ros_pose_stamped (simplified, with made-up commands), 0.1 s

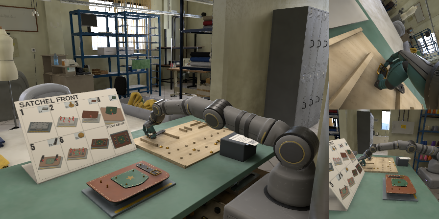R 744 -28 9, 5 -18 -98, 99 -9 7, 15, tips 14 19 90, 15 57 92, 5 37 56. Base. Camera -171 746 450, 70 -67 -24, -69 -72 -1
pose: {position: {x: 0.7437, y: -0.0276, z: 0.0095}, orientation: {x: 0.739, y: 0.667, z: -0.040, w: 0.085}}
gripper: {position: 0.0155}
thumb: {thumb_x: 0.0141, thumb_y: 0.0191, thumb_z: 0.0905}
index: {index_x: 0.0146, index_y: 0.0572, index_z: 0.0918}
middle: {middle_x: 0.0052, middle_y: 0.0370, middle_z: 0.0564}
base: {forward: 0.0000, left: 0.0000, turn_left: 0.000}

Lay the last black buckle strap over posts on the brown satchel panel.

pose: {position: {x: 0.7438, y: -0.0280, z: 0.0095}, orientation: {x: 0.739, y: 0.667, z: -0.040, w: 0.084}}
gripper: {position: 0.0007}
thumb: {thumb_x: 0.0138, thumb_y: 0.0210, thumb_z: 0.0895}
index: {index_x: 0.0148, index_y: 0.0521, index_z: 0.0898}
middle: {middle_x: 0.0052, middle_y: 0.0370, middle_z: 0.0554}
base: {forward: 0.0000, left: 0.0001, turn_left: 0.000}
